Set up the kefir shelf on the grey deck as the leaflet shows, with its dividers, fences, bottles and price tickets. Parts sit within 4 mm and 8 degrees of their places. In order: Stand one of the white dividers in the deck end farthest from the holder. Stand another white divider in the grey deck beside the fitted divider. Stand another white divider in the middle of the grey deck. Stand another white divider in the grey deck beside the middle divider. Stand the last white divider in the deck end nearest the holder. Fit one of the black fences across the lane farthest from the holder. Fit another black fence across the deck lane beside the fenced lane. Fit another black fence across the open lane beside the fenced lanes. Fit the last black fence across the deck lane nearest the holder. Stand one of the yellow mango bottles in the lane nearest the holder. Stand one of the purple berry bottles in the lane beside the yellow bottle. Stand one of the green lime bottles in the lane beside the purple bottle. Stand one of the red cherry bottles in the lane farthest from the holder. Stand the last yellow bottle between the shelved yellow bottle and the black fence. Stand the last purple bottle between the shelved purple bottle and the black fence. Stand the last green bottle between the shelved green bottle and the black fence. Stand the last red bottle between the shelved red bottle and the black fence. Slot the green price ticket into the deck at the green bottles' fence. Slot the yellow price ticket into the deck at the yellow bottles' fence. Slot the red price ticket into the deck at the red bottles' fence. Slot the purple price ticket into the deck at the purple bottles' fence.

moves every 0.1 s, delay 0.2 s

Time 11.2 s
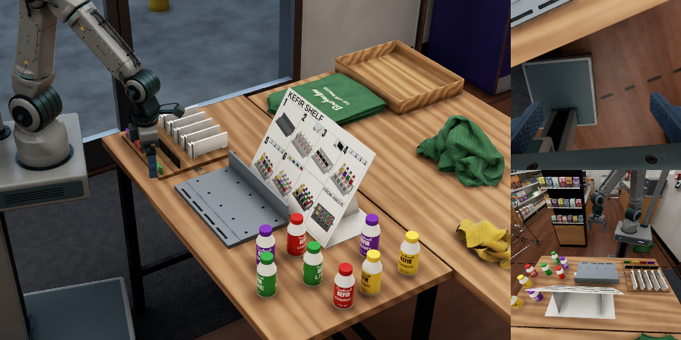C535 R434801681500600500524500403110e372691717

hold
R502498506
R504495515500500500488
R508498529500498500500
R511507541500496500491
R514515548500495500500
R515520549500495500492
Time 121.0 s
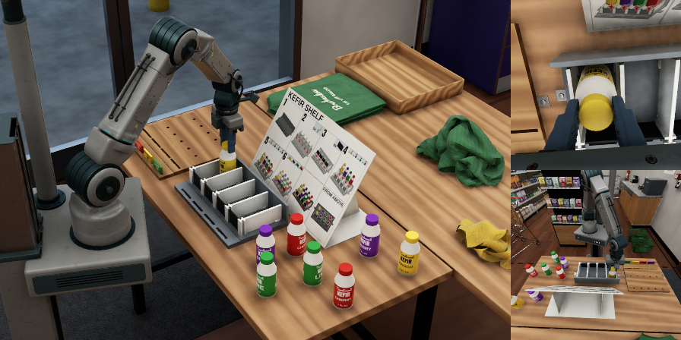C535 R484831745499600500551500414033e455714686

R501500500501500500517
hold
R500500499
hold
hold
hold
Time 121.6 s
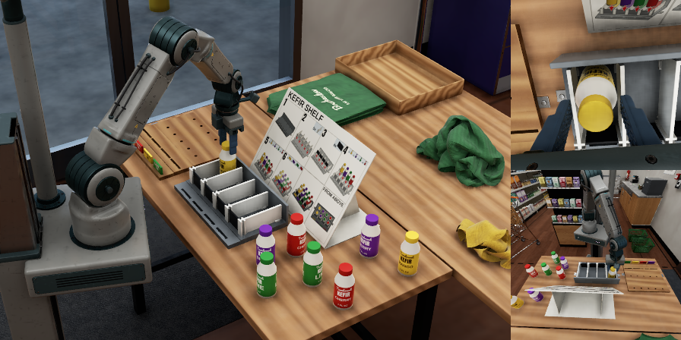C535 R485831745499600501551501414050e455714686

R500486499
R501473496
R505464482
R510468467500500500503
R514480453
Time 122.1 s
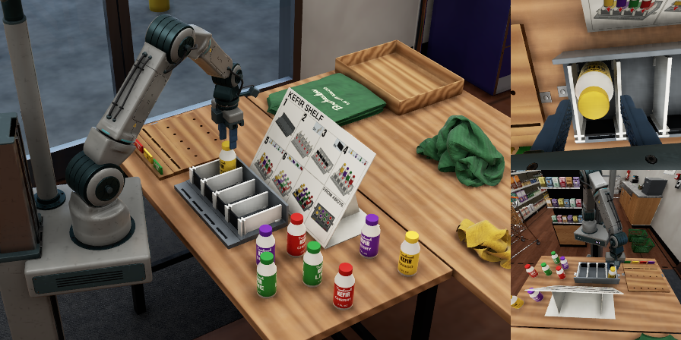C535 R485824744500600501551501414050e453712684

R516494446
R516503443
R517505443499500500504
R517505443
R516505443
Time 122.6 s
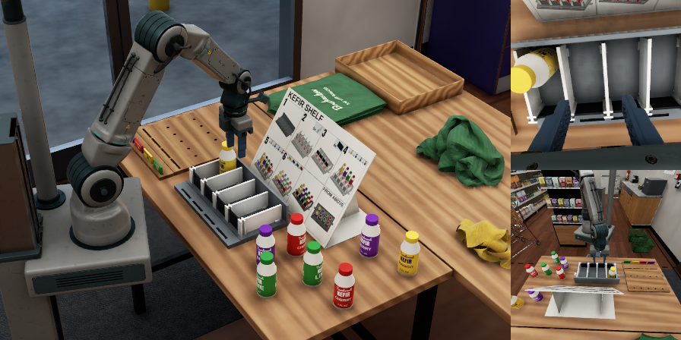C535 R492818718500600501551501414057e449703668

R516505442
R516505443500500500503
R517504443
R517504443
R516505442
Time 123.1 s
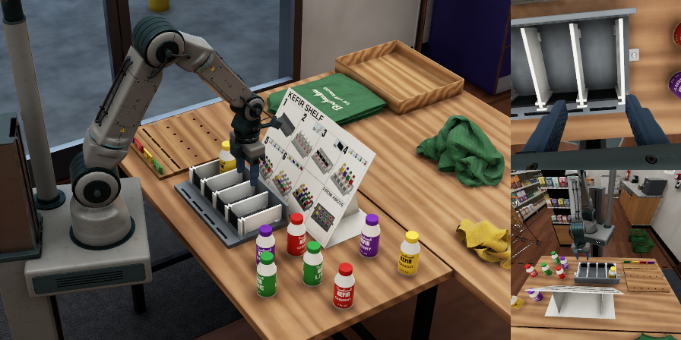C535 R500821689500600501551501414060e449699655

R517505443499500500504
R517506444
R516508447
R512512459
R508513473
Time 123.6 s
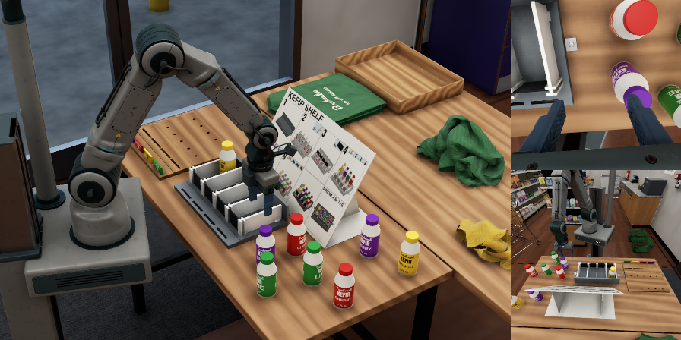C535 R508823660500600500551500414064e451699644

R504510487
hold
hold
hold
R500506500
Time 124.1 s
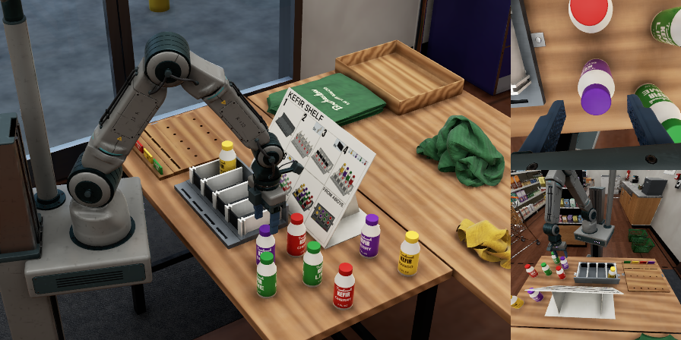C535 R511828650500600500551500414064e456702638

R500513499500500499488
R499515500
R499512500
R499508500
R500506499
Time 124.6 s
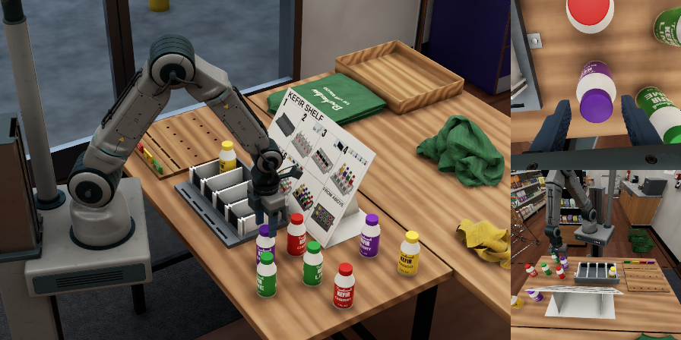C535 R511832650501600500551500414052e458703639

hold
hold
hold
R500500500500500500476
hold
hold
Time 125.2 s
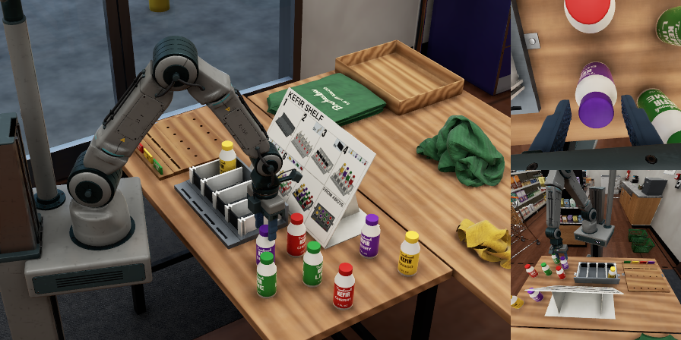C535 R510834650501600500551500414052e460705639

hold
hold
R500500500500500500494
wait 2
R500486502
R499472507
R496460518
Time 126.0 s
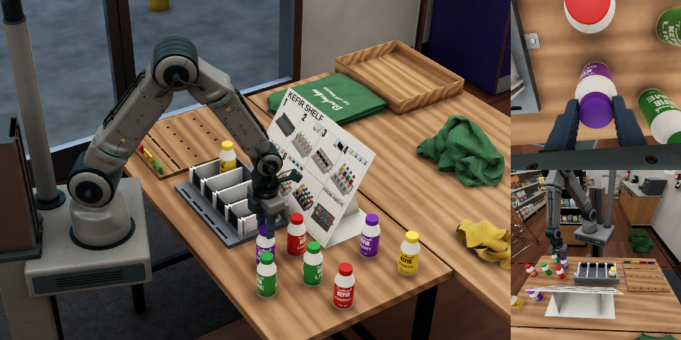C535 R510834650500600500551500414033e460705639

R492458531
R490465544
R489474552
R488482556
R488486557
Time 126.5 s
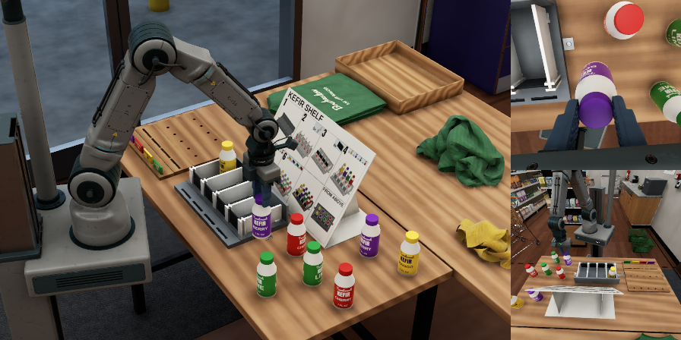C535 R507816664501600500551500414033e448697643

R486488557
R487488557
R487487557
R487487557e504504517
R487489558
